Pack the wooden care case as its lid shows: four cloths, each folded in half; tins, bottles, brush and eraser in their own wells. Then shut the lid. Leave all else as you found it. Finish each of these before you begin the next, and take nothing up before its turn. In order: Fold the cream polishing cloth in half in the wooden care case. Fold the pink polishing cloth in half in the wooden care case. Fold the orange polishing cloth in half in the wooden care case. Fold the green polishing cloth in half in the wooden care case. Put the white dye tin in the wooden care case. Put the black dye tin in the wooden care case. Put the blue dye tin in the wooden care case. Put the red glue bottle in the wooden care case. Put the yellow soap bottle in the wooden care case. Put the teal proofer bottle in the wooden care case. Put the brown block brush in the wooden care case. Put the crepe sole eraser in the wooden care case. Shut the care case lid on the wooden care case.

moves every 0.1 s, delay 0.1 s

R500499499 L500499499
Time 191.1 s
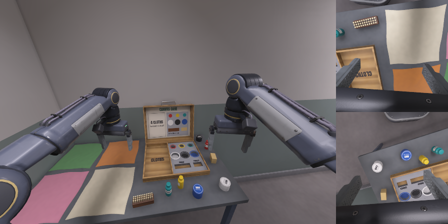C523 R553573330500600500400500509110e575546262 L443586348500600500400500509110e428546273 E505523

E507510
E523535
E545568
E562594
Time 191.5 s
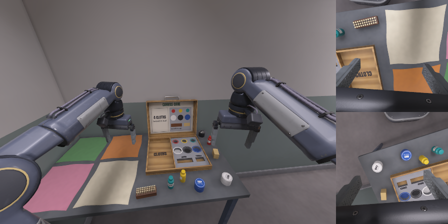C527 R558571328500600500401500514110e576544258 L449585351500600500401500514110e430545277 E508527

E569604
E561592
E542563
hold
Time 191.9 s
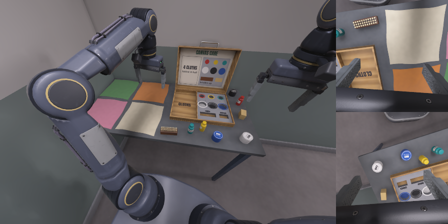C550 R582562313500600500408500539110e582535241 L483576363500600500408500539110e446535297 E523550

hold
hold
hold
hold
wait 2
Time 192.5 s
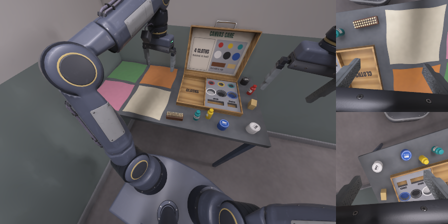C555 R587561310500600500410500544110e583533238 L490574365500600500410500543110e449534301 E526554

R500500499 L500500499
hold
Re500494497 Le499494499
Re501490496 Le498490499
R499500498e501488495 Le498488498
Re500489495 Le498489498
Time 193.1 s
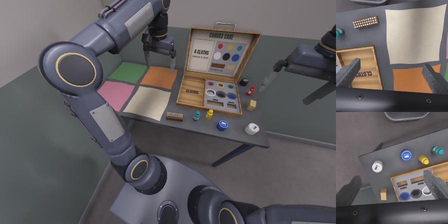C555 R587563310500600500410500543110e583534237 L490577365500600500410500543110e449534300 E526554

R500500499e500487495 L500500499e498487498
Re501484495 L499500499e498484499
Re501483495 Le498483499
Re500481495 Le498482499
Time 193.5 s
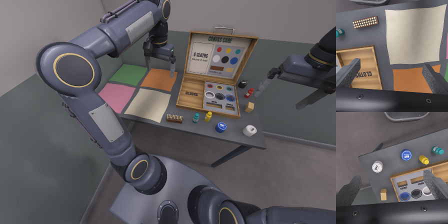C555 R587570310500600500410500544110e583534235 L490583365500600500410500543110e448535300 E526554

Re500480495 Le498480499
Re501479495 Le499479500
Re501478496 Le499478500
Re500479496 Le499479501
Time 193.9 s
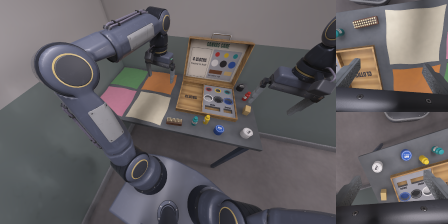C555 R587578310500600500410500544110e583534233 L490591365500600500410500543110e447535299 E526554

Re500479497 Le499479501
Re501479498 Le500479502
Re501479498 Le501479502
Re501478499 Le501479502
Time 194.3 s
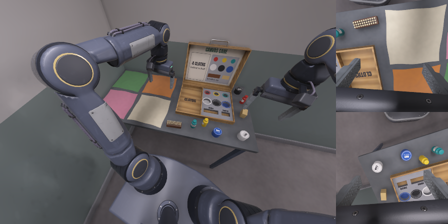C555 R587587310500600500410500544110e583534232 L490600365500600500410500543110e447535300 E526554

Re501479499 Le501480503
Re501479500 Le501480504
Re501479501 Le502480504
Re501479501 Le502480504
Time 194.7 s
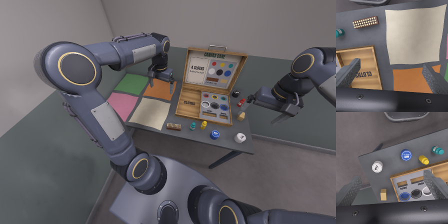C555 R587596310500600500410500544110e584534231 L490609365500600500410500543110e447536301 E526554

Re501479502 Le502480505
Re501479502 Le502480505
Re501481503 L500499499e503482505
Re501485502 Le502485504
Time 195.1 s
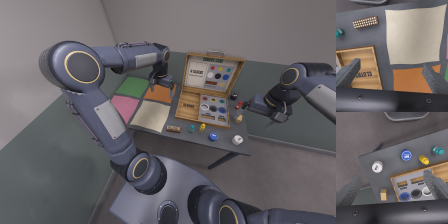C555 R587605310500600500410500544110e584535232 L490618365500600500410500543110e448536303 E526554

R500499498e501488502 Le501489504
Re501491502 Le501491503
R499498499 L500498499
Re501495502 Le501495501
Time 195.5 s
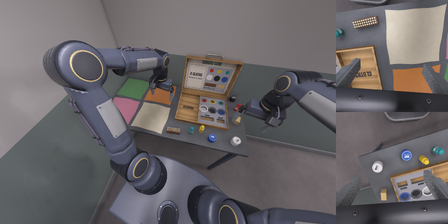C555 R587610309500600500410500544110e584534233 L490623365500600500410500543110e449536304 E526554

hold
hold
hold
hold
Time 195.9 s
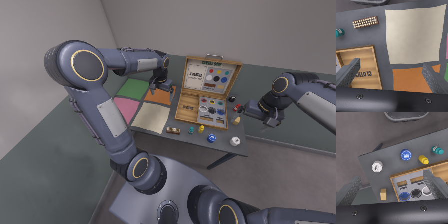C555 R586611310500600500410500544110e585534233 L490624365500600500410500543110e449536305 E526554

hold
B501505500
B504515500
B507528500
B509540500
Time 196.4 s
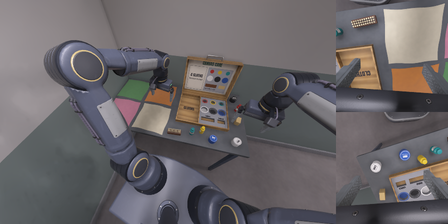C554 R586611310500600500410500544110e585534233 L489624365500600500410500543110e449536305 E526554

B511550500
B513557500
B515563500
B515564500
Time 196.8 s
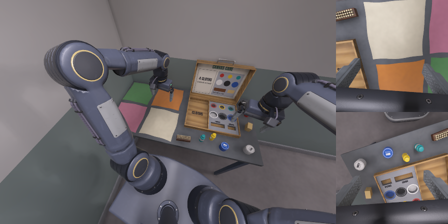C555 R586611310500600500410500543110e587534232 L490624365500600500410500543110e452536303 E526554

B515564500
B514559501
B513554500
B511546500
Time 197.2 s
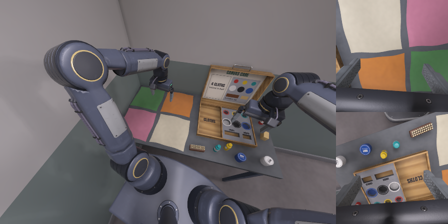C555 R587611309500600500410500544110e587534231 L490624365500600500410500543110e452536303 E526554

B508535500
B505522500
hold
hold
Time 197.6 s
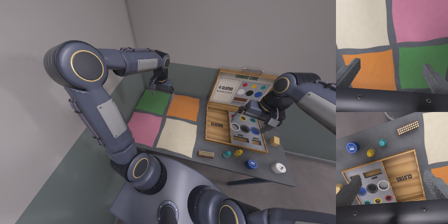C555 R587610309500600500410500544110e586534232 L490624364500600500410500543110e450535303 E526554

hold
hold
hold
hold
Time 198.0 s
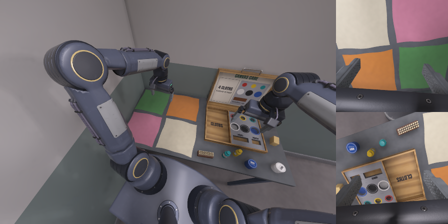C555 R586611310500600500410500544110e585534233 L490624365500600500410500543110e449536305 E526554

hold
hold
R495501499 L503501498
R488503500500499500496 L506504497500499500496
R481506500500498500500 L510507496500498500500
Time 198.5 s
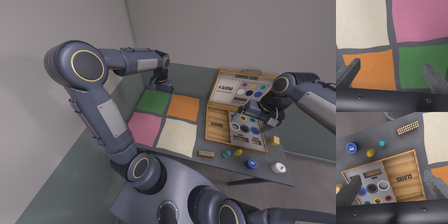C555 R586611310500600500410500544110e585534233 L490624365500600500410500543110e449536305 E526554

R477508501500497500491 L512508496500498500491
R470511501500497500500 L516511494500497500500
R466514501500497500486 L518514493500497500486
R463517502501497500500 L520516493500497500500
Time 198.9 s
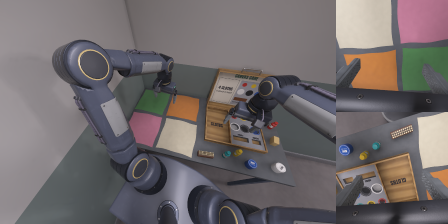C555 R576614310500600500409500540101e584534236 L495628363500600500409500540110e452536307 E526554

R460519502501496500496 L521518493500496500482
R461521501500496500500 L520519493501496500500
R462522501500497500495 L519520493501497499490
R464522502500497501500 L518519494500498499500
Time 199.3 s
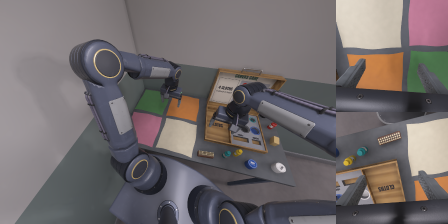C555 R560623311501600500407501536092e582534242 L504636361499600500406499535092e458538311 E526554

R464524501500497501495 L517520494500497500495
R465525502500497500500 L516520495500497500500
R466525501501497500495 L515521494500498500495
R467526501 L514521495500498500500
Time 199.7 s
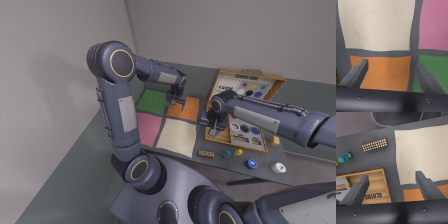C555 R546633312500600500405500532082e579535253 L511644359500600500405500532083e464540316 E526554

R469527501500498500495 L513522495500498500495
R469528502 L512522495500498499500
R469529502500498501494 L511522495501498499494
R468531502 L510522495
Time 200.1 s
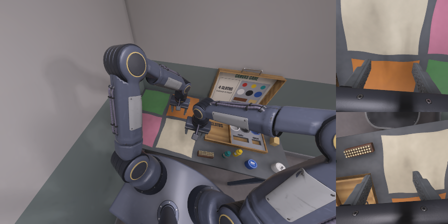C555 R532644313501600499404501529072e572538265 L517654357500600500404500529073e471543320 E526554

R468533502501499500495 L511523495500499500495
R470535502501498500500 L510524496500499500500
R473535501501498500497 L509524497500499500497
R478537500 L507526496500499500500
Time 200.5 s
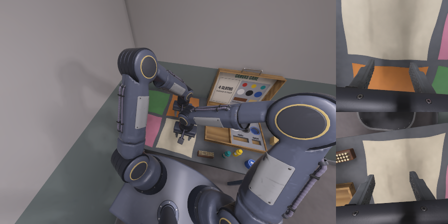C555 R519658314500600500404500527061e561544278 L521664356500600500404500527062e478548324 E526554

R483538500 L505527497
R491537500500500501500 L502528498
R496534499e488520520 L501527499
R499530498e490519516 L501526499
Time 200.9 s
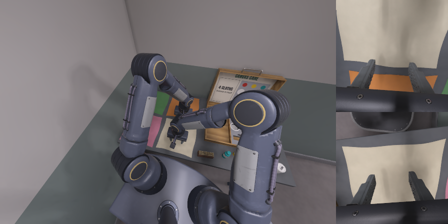C555 R512674315500600500403500526058e550553288 L523676355500600500404500526059e485554329 E526554

R500526498e490516513 L500523499
R500519499 L500518499
R500513499 L500513499
R500507499 L500507499
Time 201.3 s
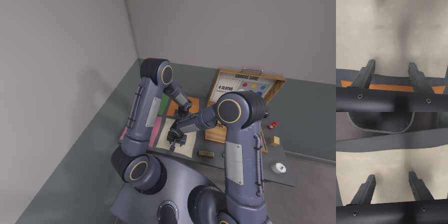C555 R512685315500600500403500526058e545559293 L523686355500600500404500526059e489560333 E526554

hold
hold
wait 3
R500499498
L500498498
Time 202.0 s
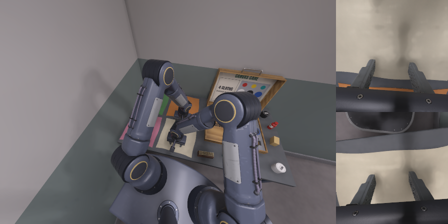C555 R512687315500600500403500526058e544560294 L523687355500600500404500526059e490561333 E526554

hold
hold
hold
R500500499 L501501499
R500502499500501500500 L501503500
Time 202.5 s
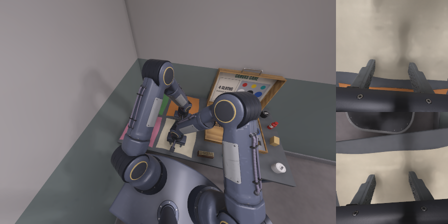C555 R512687314500600500403500526058e544560294 L523687354500600500404500526059e490561333 E526554

R499504499 L501504500500501500500
R499505500500502500500 L501505499500502500500
R499506500 L501505499
R499505499500502500500 L501505499501502500500
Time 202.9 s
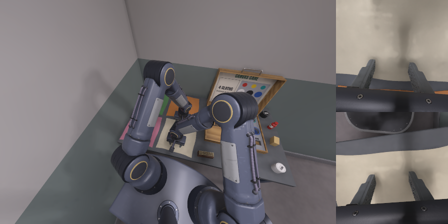C555 R511689315500600500404500528058e543561295 L524689355500600500404500528059e491562334 E526554

R499505499 L501505500
R499503499501501500500
L500501499
hold
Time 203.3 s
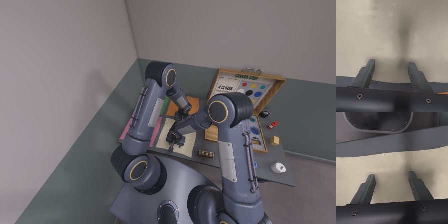C555 R511691315500600500404500530058e542563296 L524691355500600500404500529059e492563334 E526554

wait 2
R501500499 L500500499
R501501499 L500501499
R500502499 L500502500
R500503499 L500502500
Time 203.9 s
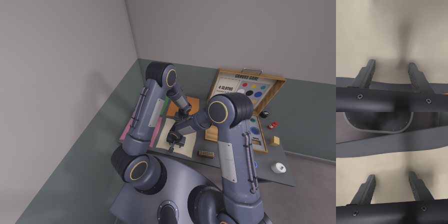C555 R511691315500600500404500530058e541563296 L524692355500600500404500529059e493564335 E526554

R500502499 L500502499
R500502499 L500502499
R500502499 L500502499
R500502499
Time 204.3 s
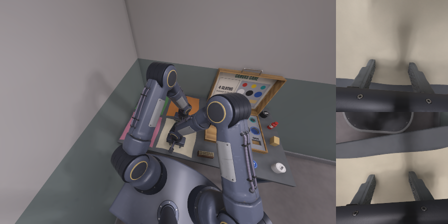C555 R511693315500600500404500530058e541564296 L524693355500600500404500529059e493564335 E526554

R500503499 L500502499
R500502499500500500493 L500502499500500500492
hold
R500502499500500500493
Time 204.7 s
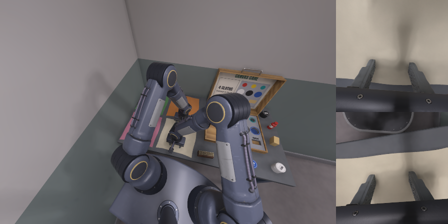C555 R511693315500600500404500530058e541564296 L524693355500600501404500529057e493565335 E526554

hold
R500501499500500500493 L500501499500500500494
hold
R501502499500500500494 L500501499500500500493
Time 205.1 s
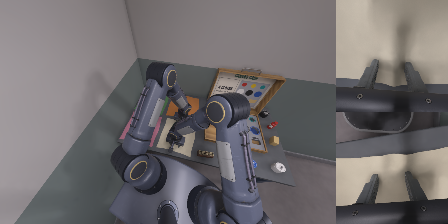C555 R511693315500600500404500530046e541564296 L524693355500600500404500529046e493565335 E526554

hold
R501501499500500500493 L500502499500500500494
hold
R500502499500500500494 L500501499500500500493
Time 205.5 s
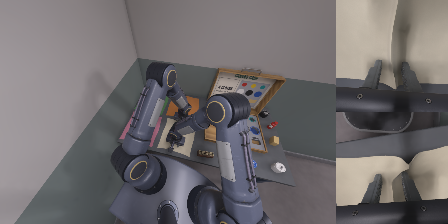C555 R511693315500600500404500530034e541564296 L524693355500600500404500529035e493565335 E526554

hold
R500502499500500500493 L500502499500500500494
hold
R500501499500500500494 L500501499500500500493
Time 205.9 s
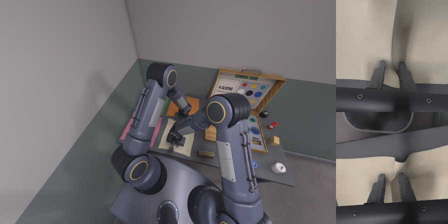C555 R511693315500600500404500530023e541564296 L524693355500600500404500529023e493565335 E526554

hold
R501502499500500500493 L500502499500500500494
hold
R501502499500500500494 L500501499500500500494
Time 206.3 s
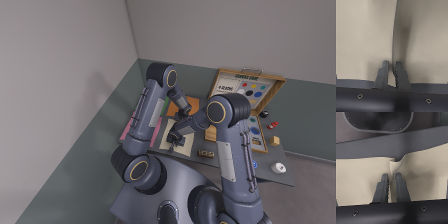C555 R511693315500600500404500530011e541564296 L524693355500600500404500529012e493565335 E526554

R501502499500500500494 L500502499500500500494
hold
hold
L500501498
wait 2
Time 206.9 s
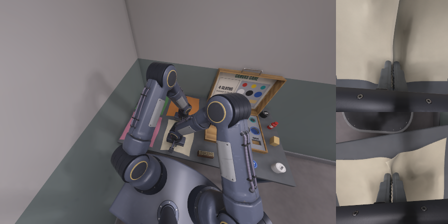C555 R511693315500600500405500530003e541564296 L524693355500600500404500529003e493565335 E526554

R501501498 L500502499
hold
R500502498500500499500
L500501499
hold
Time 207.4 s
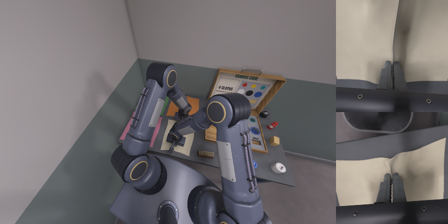C555 R511693315500600500405500530003e541564296 L524693355500600500404500529003e493565335 E526554

hold
L500502499
hold
hold
hold
L500501499
hold
hold
L500502499
hold
hold
L500501499
hold
hold
L500502499
hold
hold
hold
L500501499
hold
hold
L500502499
hold
hold
hold
L500501499
hold
hold
L500502499
hold
hold
hold
L500501499
hold
hold
L500502499
hold
hold
hold
L500501499
hold
hold
L500502499
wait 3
R500499498 L500499499
R500496498 L500496499
R500491499 L500491499500501500500
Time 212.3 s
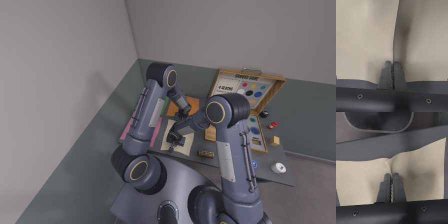C555 R511692315500600500405500530003e540564296 L524692355500600500404500529003e493564335 E526554

R500487499500500501500 L500486498
R500483499 L500481499
R501479499 L501478499500501500500
R501476499 L501476499
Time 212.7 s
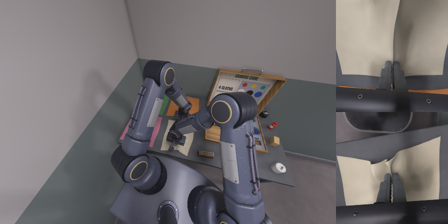C555 R511688315500600500405500530002e543560294 L524687355500600500405500530003e490561333 E526554

R501474500 L501474500
R501473501 L501472501
R501471501499501499500 L502471501
R503469502 L504469502499500499500
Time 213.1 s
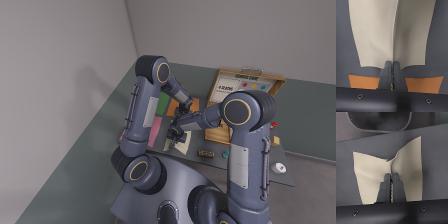C555 R511677315500600500405499530002e548554289 L524677355500600500405500531003e486555330 E526554

R505467503499500498500 L506467503499500498500
R508468504499500497500 L507468504499500497500
R509470505499500496500 L509470505499501496500
R511476507499500496500 L511476507499500496500
